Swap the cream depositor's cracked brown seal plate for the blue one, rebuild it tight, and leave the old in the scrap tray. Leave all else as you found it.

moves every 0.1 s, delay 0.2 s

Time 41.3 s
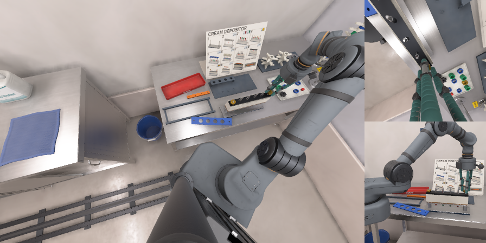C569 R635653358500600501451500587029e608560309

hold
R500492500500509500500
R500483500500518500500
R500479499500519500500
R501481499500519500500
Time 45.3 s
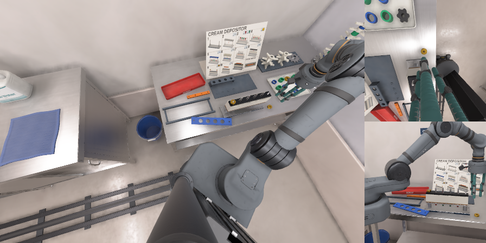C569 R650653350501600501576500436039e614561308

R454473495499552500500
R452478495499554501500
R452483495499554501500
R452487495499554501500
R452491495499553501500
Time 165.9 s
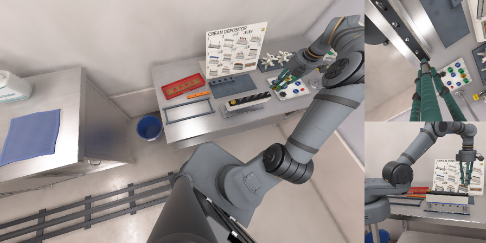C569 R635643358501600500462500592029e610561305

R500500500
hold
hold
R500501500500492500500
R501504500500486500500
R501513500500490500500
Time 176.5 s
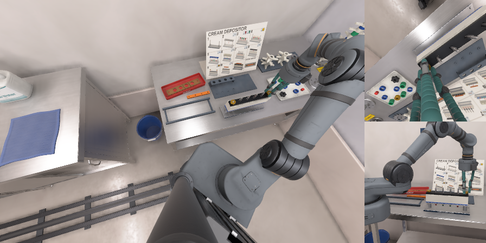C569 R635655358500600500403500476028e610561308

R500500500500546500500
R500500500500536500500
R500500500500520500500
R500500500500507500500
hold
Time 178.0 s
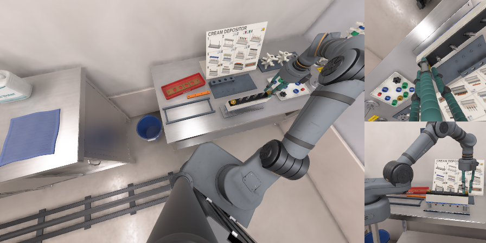C569 R635655358500600500407500462036e609561308

R500500500500447500500
R501500500500447500500
R501500500500447500500e503504498
R500500500500448500500
R500500499500448500500
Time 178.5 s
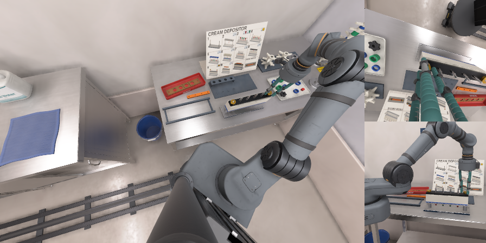C569 R635655358501600500491500400036e610562307

R500500500500448500500
R500500501500447500500
R500500500500447500500
R500500500499447500500
R500500500499447500500
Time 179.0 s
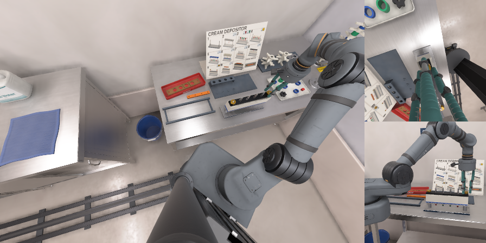C569 R635655358501600501571500429036e610563307

R499500500500448500500
R500501500500447501500
R500500500500447500500
R500500500500448500500
R500500500499448500500
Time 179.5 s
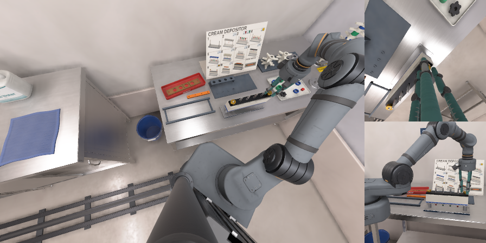C569 R635655358500600501596499529036e611563307

R500500500499448500500
R500500500500447500500e502504498
R500500500500447500500
R500500499500450500500
R500500501500466500500
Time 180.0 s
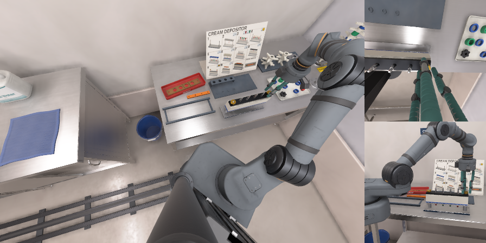C569 R635655358501600500538500592036e611564306

R500500500500486500480
R500500500500505500500
R500500500500519500500
R500500500500535500500
R500500500500548500500
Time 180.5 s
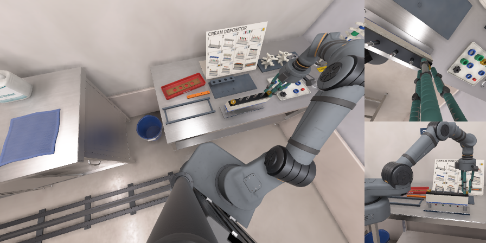C569 R635655358500600500507500600029e611564306

R500500500500554500500
R500500500500555500500
R500500500500555500500
R500500500500555500500
R500500500500555500500e501501499
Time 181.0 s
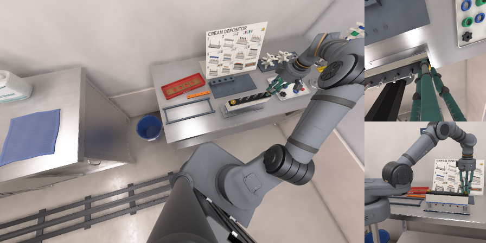C569 R635655358500600500583500556028e611564307

R500500500500555500500
R500500500500556500500
R500500500500556500500
R500500500500555500500
R500500500500555500500
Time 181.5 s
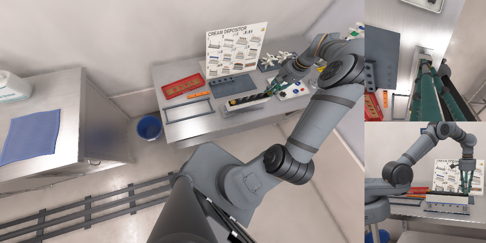C569 R635655358500600500591500458028e611564307

R500500500500555500500
R500500500500555500500
R500500500500555500500e500501500
R500500500500555500500
R500500500500556500500
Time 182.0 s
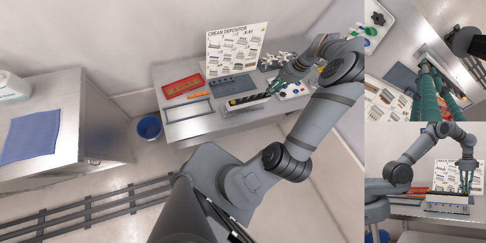C569 R635655358500600500511500401028e610563307

R500500500500556500500
R500500500500556500500
R500500500500554500500
R500500500500555500500
R500500500500556500500e501501500
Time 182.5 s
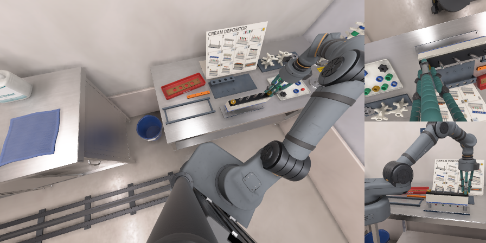C569 R635655358500600501421501439028e610562308

R500500500500555500500
R500500500500554500500
R500500500500546500500
R500500500500535500500
R500500500500520500500
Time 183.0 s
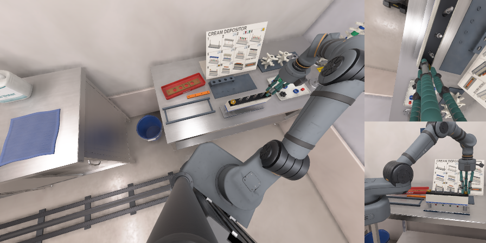C569 R635655358500600500406500534028e609561308

R500500500500508500500
hold
hold
R500500500500488500510
R500500500500476500508
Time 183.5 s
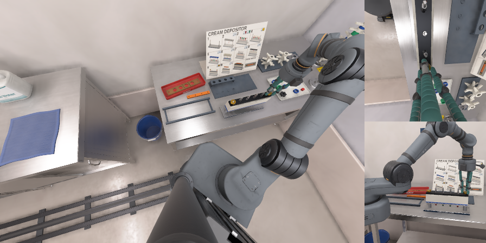C569 R635655358500600500418500557028e609561308

R500500500500463500500
R500500500500453500500
R500500500500448500500
R500500500500447500500
R500500500500447500500
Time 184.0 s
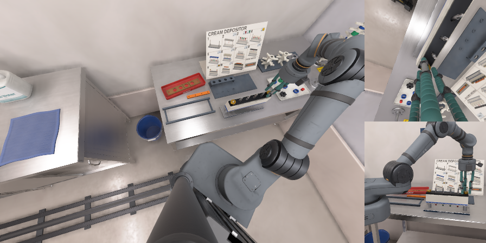C569 R635655358500600500400500499036e609561308

R500500500500447500500
R500500500500447500500
R500500500500447500500
R500500500500447500500
R500500500500447500500
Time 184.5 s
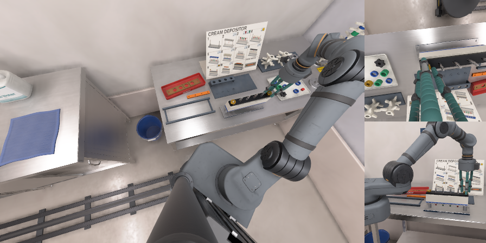C569 R635655358501600501445501416036e610562308

R500500500500448500500e503505498
R500500500500448500500
R501500500500448500500
R500500500500447500500
R500500500499447500500
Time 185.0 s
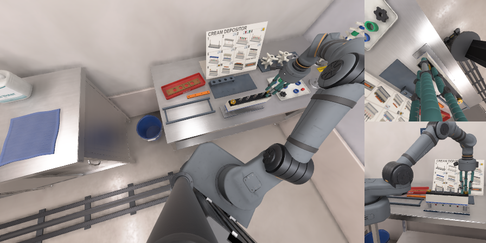C569 R635655358501600501539500408036e610563307

R500500500499448500500
R500500500500447500500
R500501500500447500500
R500500500500447500500
R499500500500448500500
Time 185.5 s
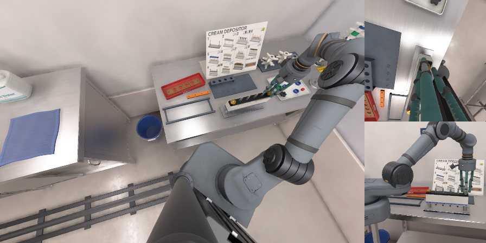C569 R635655358501600501598499482036e611563307

R500500500500447500500
R500500500499448500500
R500500500499448500500
R500500500500447500500
R501500500500447500500
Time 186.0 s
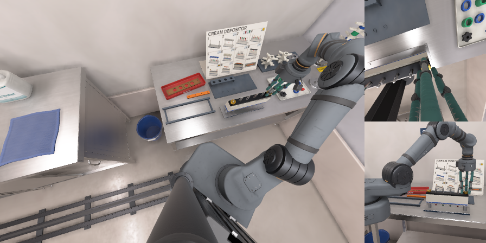C569 R635655358501600500570499571036e611564307

R501500500500451500500
R500500500500467500500
R500500500500485500480
R500500500500504500500e501502498
R500500500500519500500e501502498
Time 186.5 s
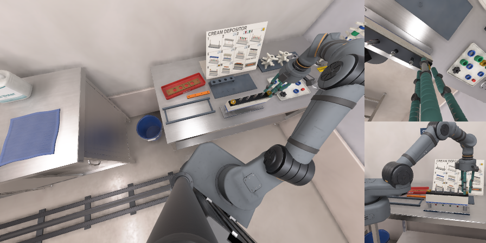C569 R635655358500600500499500600036e611564306

R500500500500535500500
R500500500500548500500
R500500500500554500500
R500500500500555500500
R500500500500555500500
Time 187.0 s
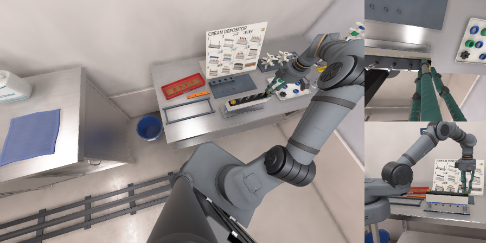C569 R635655358500600500553499585028e611564306

R500500500500555500500
R500500500500556500500
R500500500500555500500e501502499
R500500500500556500500
R500500500500555500500
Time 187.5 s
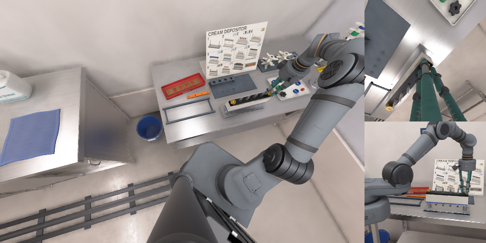C569 R635655358500600500600500499028e611563307

R500500500500555500500
R500500500500555500500
R500500500500555500500
R500500500500555500500
R500500500500555500500
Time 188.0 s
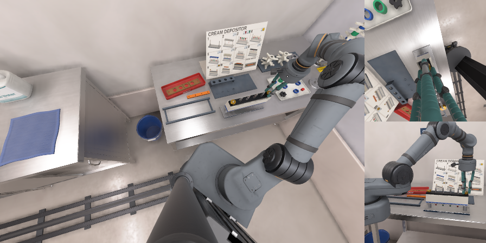C569 R635655358500600500551500414028e611563307

R500500500500555500500
R500500500500556500500
R500500500500556500500e501501500
R500500500500555500500
R500500500500555500500
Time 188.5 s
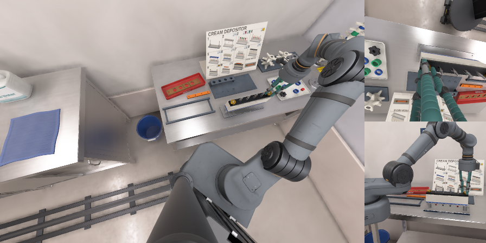C569 R635655358500600500453500412028e610562308

R500500500500555500500
R500500500500555500500
R500500500500556500500
R500500500500554500500
R500500500500546500500
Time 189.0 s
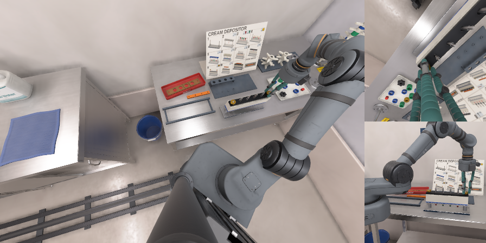C569 R635655358500600501400500495028e610562308

R500500500500536500500
R500500500500521500500
hold
hold
hold
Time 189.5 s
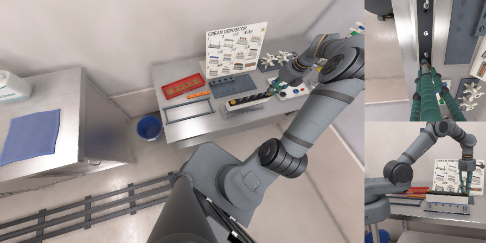C569 R635656358500600501417500555028e609561309

R500500500500489500510
R500500500500476500508
R500500500500462500500e503504498
R500500500500452500500
R501500500500448500500
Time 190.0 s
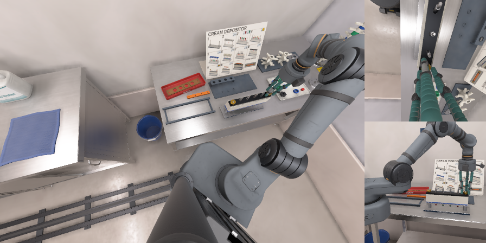C569 R635655358500600500403500526036e609561308

R500500500500446500500
R500500500500446500500
R500500500500447500500
R500500500500447500500
R500500501500446500500
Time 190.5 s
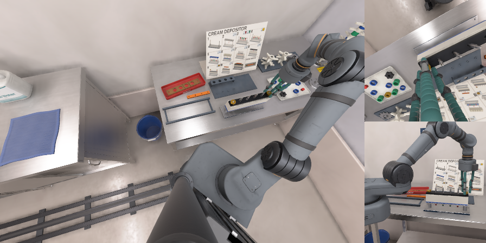C569 R635655358500600500419501442036e610562308

R500500500500447500500
R500500500500447500500
R500500500500447500500
R500500500500446500500
R500500500500446500500
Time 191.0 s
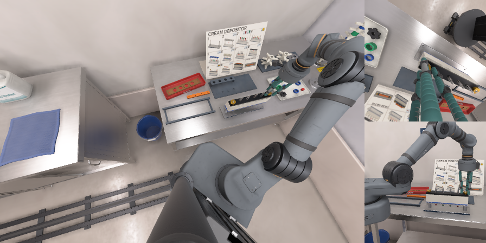C569 R635655358500600500505500400036e610563307

R500500500500446500500e502504498
R500500500500446500500
R501500500500447500500
R500500500499447500500
R500500500499446500500
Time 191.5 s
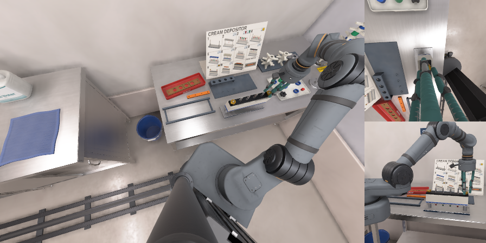C569 R635655358501600501587500450036e611563307

R500500500500446500500
R500500500500446500500
R500500500500447500500
R500500500500447500500
R500500500500446500500
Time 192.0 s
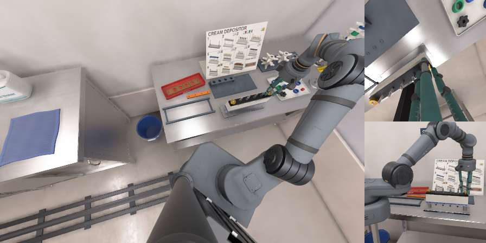C569 R635655358501600500589499545036e611564307

R500500499499446500500
R500500500499447500500
R500500501500447500500
R500500500500446500500
R500500499500449500500e502503498
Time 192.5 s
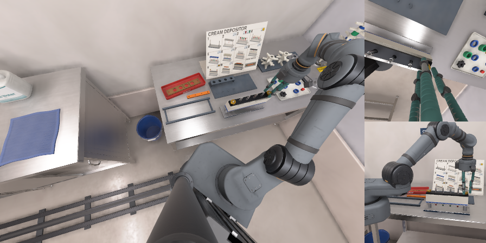C569 R635655358500600500511500599036e611564307

R500500500500466500500
R500500500500486500480
R499500500500504500500
R499500500500518500500
R500500500500535500500
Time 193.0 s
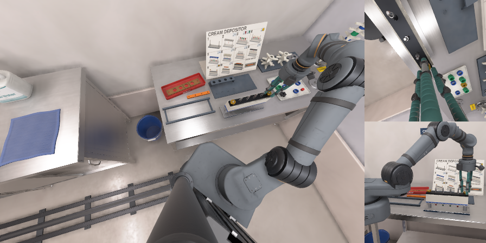C569 R635655358500600500455500589029e611565306

R500500500500549500500
R500500500500554500500
R500500500500555500500
R500500500500555500500
R500500500500555500500
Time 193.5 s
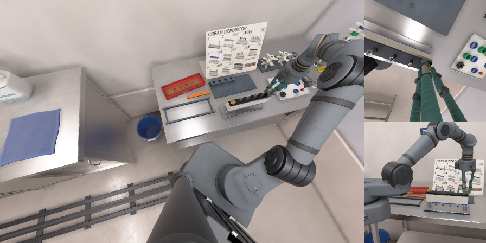C569 R635656358500600500527500596028e611565306

R500500500500556500500e501502499
R500500500500555500500
R500500500500555500500
R500500500500555500500
R500500500500555500500
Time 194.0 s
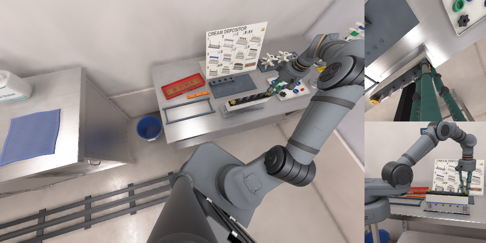C569 R635656358500600500596500527028e611565307

R500500500500555500500
R500500500500556500500
R500500500500555499500
R500500500500555499500
R500500500500556500500
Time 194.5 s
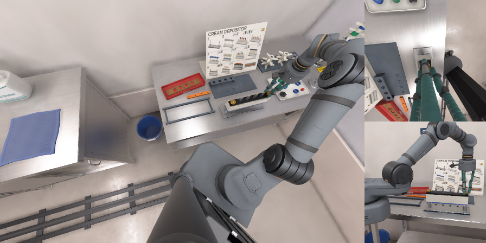C569 R635656358500600500573500431028e611564307

R500500500500556500500e500501500
R500500500500555500500
R500500500500555500500
R500500500500555500500
R500500500500555500500
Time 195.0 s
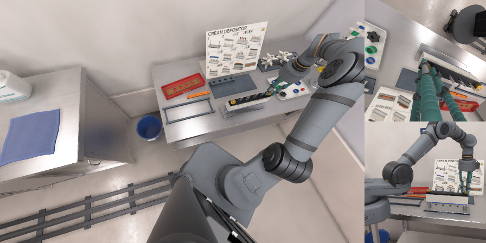C569 R635655358500600500478500402028e610563307

R500500500500556500500
R500500500500556500500
R500500500500556500500e501501500
R500500500500549500500
R500500500500539500500
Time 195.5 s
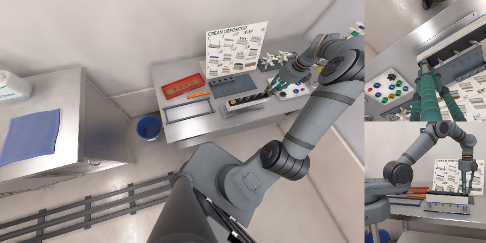C569 R635655358500600500406500465028e610562308

R500500500500525500500
hold
hold
hold
R500500500500516500500
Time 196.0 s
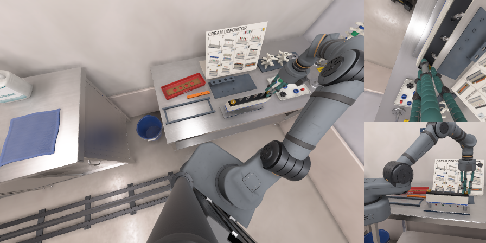C569 R635656358500600500401500510029e610562308

R500500500500530500500
R500500500500524500500
hold
hold
hold
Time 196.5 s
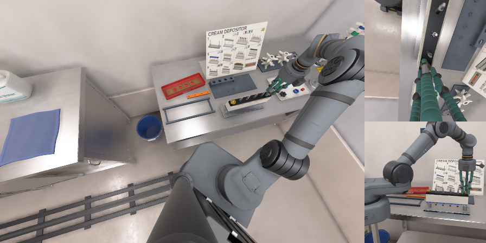C569 R635656358501600500407500537028e609561308

R500500500500502500510
hold
hold
hold
hold
hold
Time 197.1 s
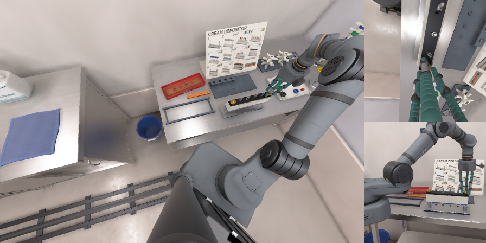C569 R635656358500600500408500539038e609561308

R500494501
R499483500
R494474501500498500510
R487471502500495500500
R474474505499492500500
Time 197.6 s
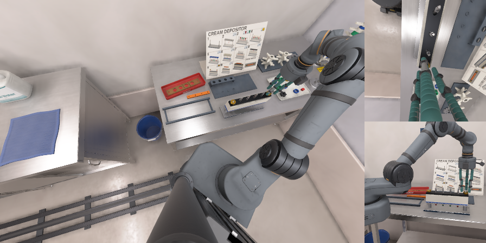C569 R635651358501600501408500539038e609560307

R460479508499487500500
R450487510499484500500
R446493510500483500500
R445499510500482500500
R446504510500482500500
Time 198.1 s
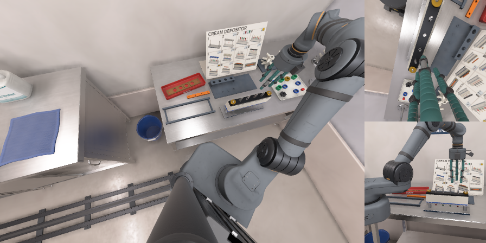C569 R616640362501600500402501518048e599554307

R444507510499482501500
R446509510499482501500
R446512510500482500500e475506511
R447514510500482500500
R448516510500483501500
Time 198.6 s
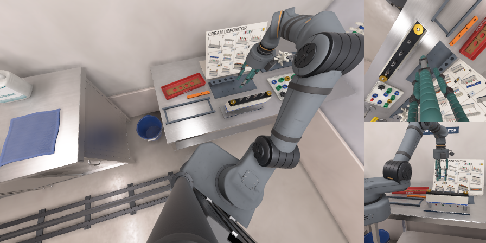C569 R586643368501600500401501484048e583552311

R448518511500483501500
R448520510501483500500
R449522509501484500500
R452525509500484501500
R453529510500484501500
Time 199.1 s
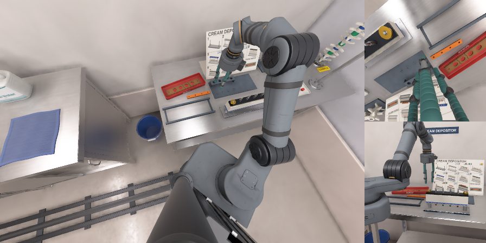C569 R558653373501600500411501454048e568557318

R457533509500486500500
R461537507501488500500
R470537506501491501500
R483533504501494501500
R493525502
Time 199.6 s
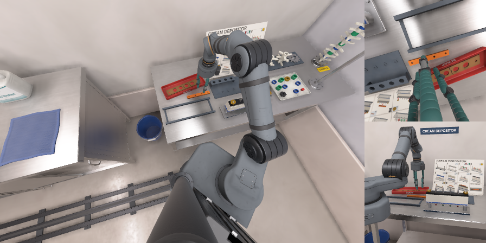C569 R535670378501600500427501432048e552569328

R499515501
R501507500
R501504500
hold
hold
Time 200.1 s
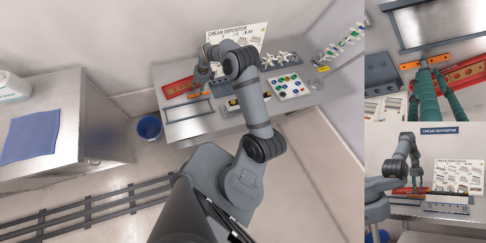C569 R531680379501600500429501430048e548576331

hold
R499509500500499500500
R499518501
R499518501
R500511501
R500506500
